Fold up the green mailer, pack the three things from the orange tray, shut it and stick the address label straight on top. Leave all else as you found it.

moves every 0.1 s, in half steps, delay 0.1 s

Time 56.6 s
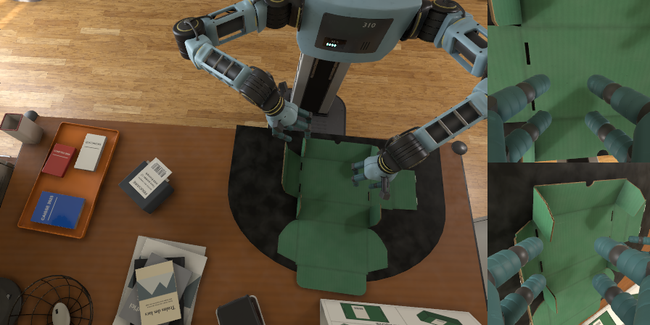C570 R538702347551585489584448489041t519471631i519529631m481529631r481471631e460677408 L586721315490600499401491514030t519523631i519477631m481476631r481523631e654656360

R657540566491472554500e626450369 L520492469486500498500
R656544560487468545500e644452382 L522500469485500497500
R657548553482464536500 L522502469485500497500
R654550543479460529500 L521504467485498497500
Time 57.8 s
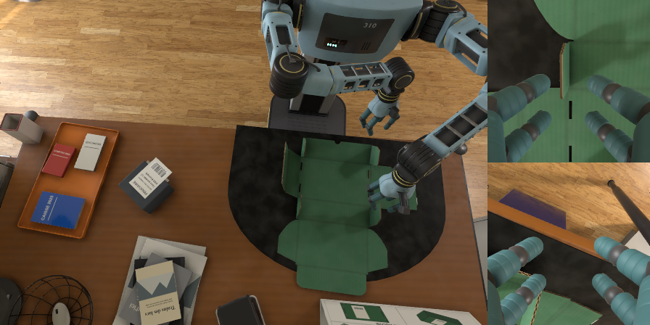C570 R607733365508597478593501537041t519471631i519529631m481529631r481471631e527670371 L597721297496597475401500514030t519523631i519477631m481476631r481523631e656656361

R498502501499500498500
R498500501 L499498503
hold
R498500501 L499502503t500496500i500504500m500505500r500495500
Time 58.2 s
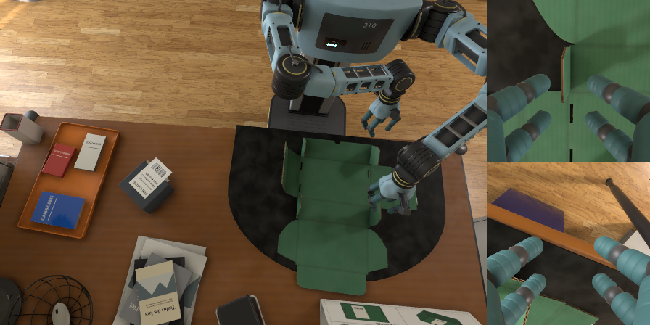C570 R608734365509597477593500537041t519471631i519529631m481529631r481471631e528671371 L597722297496597474401500514030t519523631i519477631m481476631r481523631e656656361

R498512501 L499518503
R499524498 L497538504t500496500i500504500m500505500r500495500
R498532496 L500554504t500496500i500504500m500505500r500495500
R499532494 L499556503t500496500i500504500m500505500r500495500e494520492
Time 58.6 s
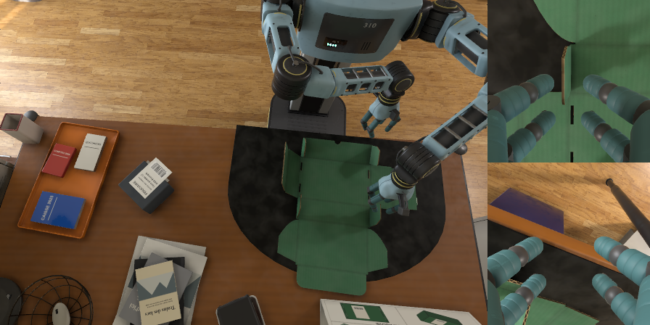C570 R608736364509597477593500537041t519471631i519529631m481529631r481471631e528672371 L597724297496597474401500514022t519519631i519480631m481481631r481519631e656657360

R497522495 L500540504t500496500i500504500m500505500r500495500e493510495
R498512496 L497518504t500496500i500504500m500505500r500495500e494504496
R496502497 Lt500496500i500504500m500505500r500495500
R498500496 Lt500496500i500504500m500505500r500495500
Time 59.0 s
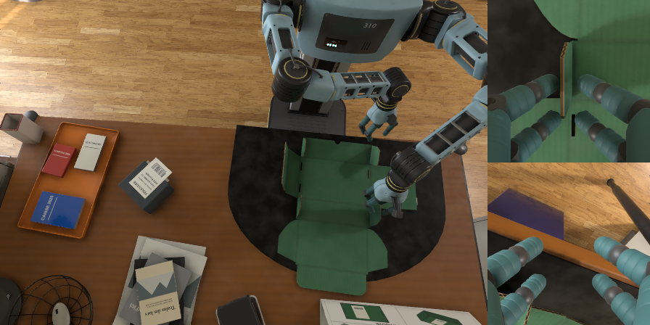C570 R608740363509597477593500537041t519471631i519529631m481529631r481471631e528674371 L597732297496597475401500514013t519514631i519485631m481486631r481513631e655659359

R497500495 Lt500496500i500504500m500505500r500495500
R497500495 Lt500496500i500504500m500505500r500495500
R497498495 Lt500496500i500504500m500505500r500495500
R498498496 Lt500496500i500504500
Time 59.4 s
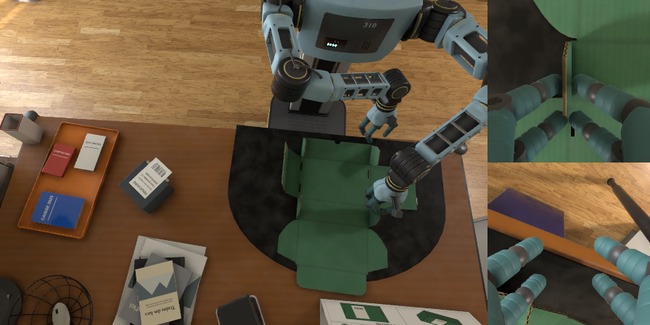C570 R608740362509597477593500537041t519471631i519529631m481529631r481471631e528674371 L597732297496597474401500514004t519509631i519489631m481492631r481507631e655659359

Lt500499500i500501500m500502499r500498499
Lt500490495i500516492m500518490r500482490
Lt500480488i500531480m500532478r500468478
Lt500474482i500539469m500539467r500461467
Li500537470
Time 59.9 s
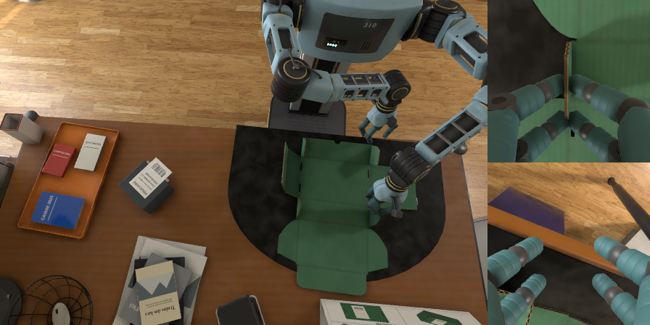C570 R608740361509597477593500537041t519471631i519529631m481529631r481471631e528674371 L597732297496597474401500514000t519506630i519492631m481494631r481505631e655659359

Li500537470m500539467r500461467
hold
R496498502
hold
hold
R497498504
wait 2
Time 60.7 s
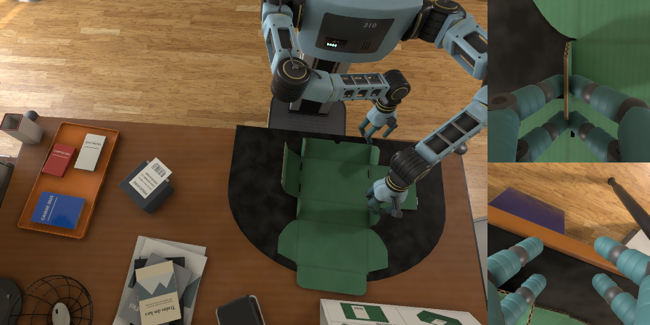C570 R607740361509597477593500537041t519471631i519529631m481529631r481471631e527674371 L597732297496597474401500514000t519505629i519493630m481495631r481504631e655659359

hold
Lt500477486m500507494r500493494
Lm500493499r500507499
Lm500493499r500507499
Lm500490501r500509501
